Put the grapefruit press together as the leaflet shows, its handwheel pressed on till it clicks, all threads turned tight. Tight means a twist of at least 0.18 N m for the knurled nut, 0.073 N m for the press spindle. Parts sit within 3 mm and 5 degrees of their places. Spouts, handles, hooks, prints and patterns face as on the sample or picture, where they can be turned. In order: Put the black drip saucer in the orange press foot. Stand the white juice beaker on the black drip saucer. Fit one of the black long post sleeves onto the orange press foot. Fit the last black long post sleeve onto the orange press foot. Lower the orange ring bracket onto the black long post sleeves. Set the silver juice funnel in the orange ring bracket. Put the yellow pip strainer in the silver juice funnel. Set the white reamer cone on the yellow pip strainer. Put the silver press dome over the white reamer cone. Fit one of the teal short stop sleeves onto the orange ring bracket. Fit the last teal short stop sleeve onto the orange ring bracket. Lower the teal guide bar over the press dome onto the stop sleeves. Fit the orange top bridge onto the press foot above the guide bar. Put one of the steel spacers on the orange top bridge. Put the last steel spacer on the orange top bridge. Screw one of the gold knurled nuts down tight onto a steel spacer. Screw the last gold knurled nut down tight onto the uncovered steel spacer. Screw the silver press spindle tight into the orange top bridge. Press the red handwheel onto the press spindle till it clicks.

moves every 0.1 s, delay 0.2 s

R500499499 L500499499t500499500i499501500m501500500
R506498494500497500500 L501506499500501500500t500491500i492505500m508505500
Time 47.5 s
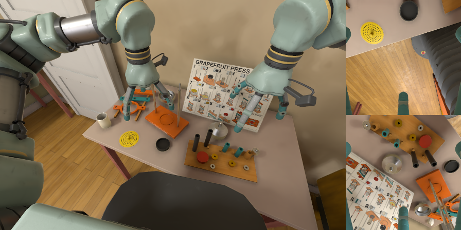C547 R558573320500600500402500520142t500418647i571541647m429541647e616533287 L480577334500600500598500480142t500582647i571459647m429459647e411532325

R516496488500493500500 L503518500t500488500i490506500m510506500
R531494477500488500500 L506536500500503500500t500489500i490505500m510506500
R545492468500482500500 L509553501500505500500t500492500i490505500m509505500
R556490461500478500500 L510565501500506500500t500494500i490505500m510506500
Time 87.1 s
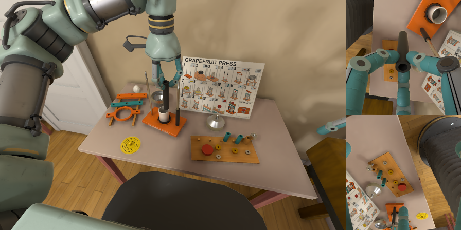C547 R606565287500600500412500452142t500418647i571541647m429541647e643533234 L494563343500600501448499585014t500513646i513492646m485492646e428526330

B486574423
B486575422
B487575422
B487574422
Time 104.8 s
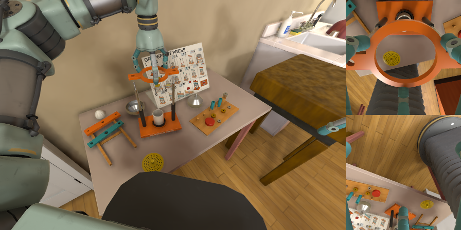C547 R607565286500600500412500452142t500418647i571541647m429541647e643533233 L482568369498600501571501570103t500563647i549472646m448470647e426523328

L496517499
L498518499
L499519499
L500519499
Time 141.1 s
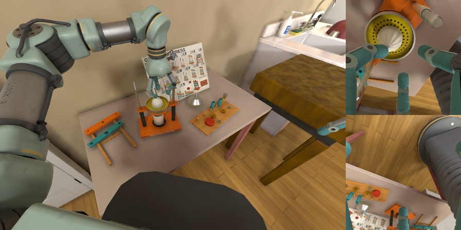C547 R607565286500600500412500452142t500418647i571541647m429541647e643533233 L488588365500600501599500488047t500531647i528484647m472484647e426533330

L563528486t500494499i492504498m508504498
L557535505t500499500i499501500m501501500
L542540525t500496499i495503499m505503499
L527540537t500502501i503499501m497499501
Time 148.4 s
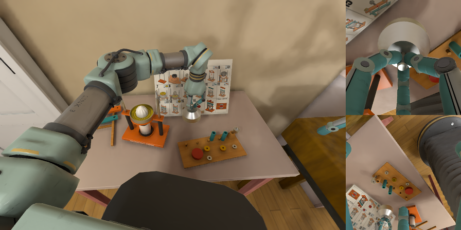C547 R606565286500600500412500452142t500418647i571541647m429541647e643533233 L524613370500600501600500496007t500510645i510495646m488493646e463549334

L438449500500491500500
L437450497499490500500
L437451495499489501500
L436453491499488501500t500479486i468515474m532518474
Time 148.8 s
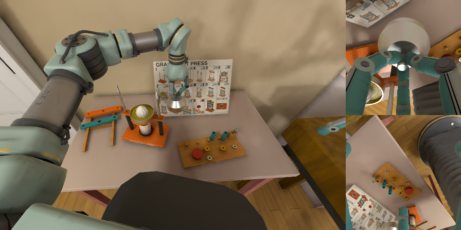C547 R606565286500600500412500452142t500418647i571541647m429541647e643533233 L502594372501600501600499508007t500510645i510495646m488493646e443539334

L437456485500489500500
L440464474500491500500
L447475461500494500500
L459489457
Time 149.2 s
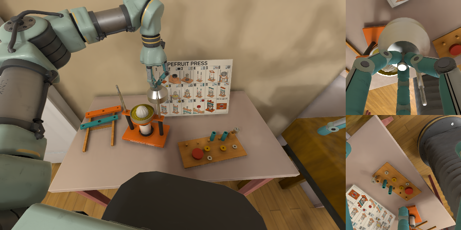C547 R607565286500600500412500452142t500418647i571541647m429541647e643533233 L481579369500600501598499521007t500510645i510495646m487493646e425529329

L473503464499498500500
L486510478
L495509490
hold
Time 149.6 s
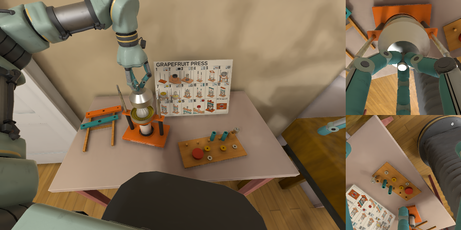C547 R607565286500600500412500452142t500418647i571541647m429541647e644533233 L468576356500600501597499525007t500510645i510495646m487493646e408527322

hold
hold
L499498498
hold
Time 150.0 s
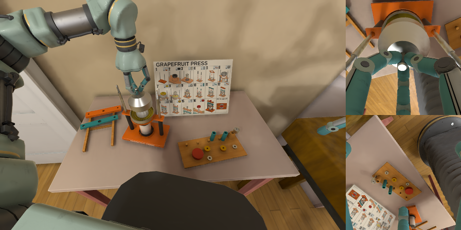C547 R607565286500600500412500452142t500418647i571541647m429541647e643533233 L467578355500600500597500526007t500510645i510495646m487493646e406529321

Li467514474m533518473
L499503499500500502500
L500511499499500504500
L500516499498500505500
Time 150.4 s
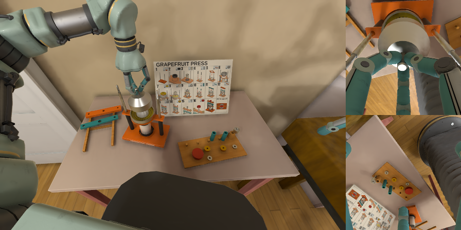C547 R607565286500600500412500452142t500418647i571541647m429541647e643533233 L467578355500600500597500526007t500510645i510495646m487493646e406529321

L500517499
L499517499499500502500
L499519499
L499521499
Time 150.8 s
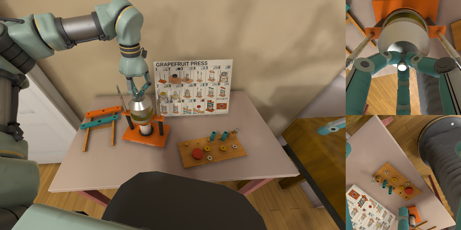C547 R607565286500600500412500452142t500418647i571541647m429541647e643533233 L467583355496600498597505526007t500510645i510495646m487493646e408530323

L499520499
L499515499
hold
L499502499
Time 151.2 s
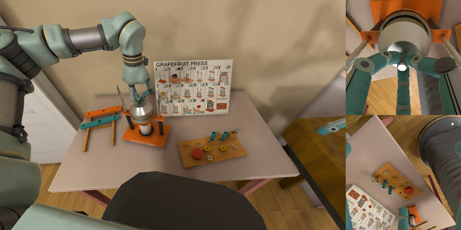C547 R607565286500600500412500452142t500418647i571541647m429541647e643533233 L467591355495600498597505526007t500510645i510495646m487493646e408534324

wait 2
Lt500489494i481507489m518510489
Lt500499500i499500500m501500500
Lt500501500i501499500m499499500
Lt500502500i502499500m498499500
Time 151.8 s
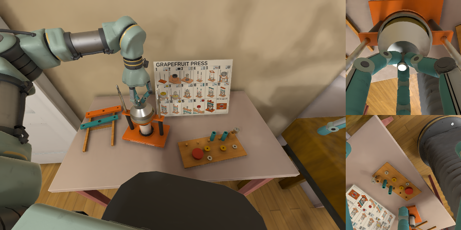C547 R607565286500600500412500452142t500418647i571541647m429541647e643533233 L467592355495600498597505526008t500510645i510494646m487493647e407535324

Lt500503499i502499499m498499499
Lt500509500i507496499m494497499
Lt500517501i515491500m487492500
Lt500515501i513492500m490494500
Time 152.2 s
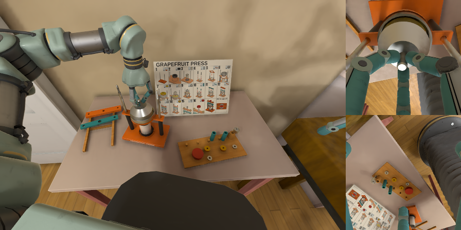C547 R607565286500600500412500452142t500418647i571541647m429541647e643533233 L467592355495600498597505526014t500513645i513493647m484491647e407535324

hold
Li503498500
hold
Lt500501500
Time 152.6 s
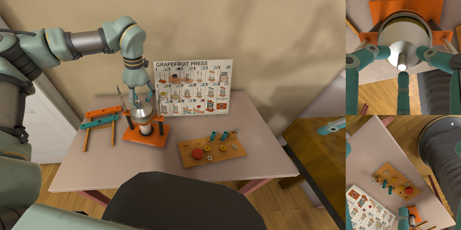C547 R607565286500600500412500452142t500418647i571541647m429541647e643533233 L467592355495600498597505526043t500529646i526485646m474485647e407535324

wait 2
L499495499
L499488499e501498500
L499478499
L500468499
L498465488
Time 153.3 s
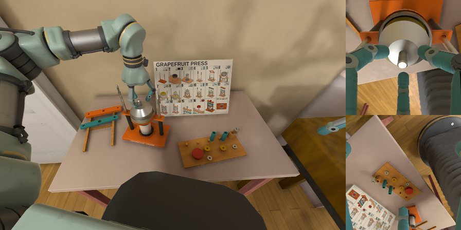C547 R607565286500600500412500452142t500418647i571541647m429541647e643533233 L467590355495600498597505526045t500531646i526485646m473485646e407535324

L495467469
L504476455501498500500
L524486452501495500500
L547494460501492500500
